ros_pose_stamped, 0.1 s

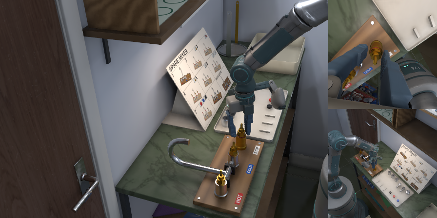R 398 188 89, -4 -6 -100, -44 -89 7, 38. Base. Camera -363 1015 924, 70 -45 -55, -58 -81 -8
pose: {position: {x: 0.3985, y: 0.1883, z: 0.0887}, orientation: {x: 0.973, y: -0.228, z: -0.010, w: 0.034}}
gripper: {position: 0.0377}
base: {forward: 0.0000, left: 0.0000, turn_left: 0.000}

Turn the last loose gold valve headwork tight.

pose: {position: {x: 0.4051, y: 0.1883, z: 0.0884}, orientation: {x: 0.999, y: -0.038, z: -0.004, w: 0.036}}
base: {forward: -0.0001, left: 0.0000, turn_left: 0.000}
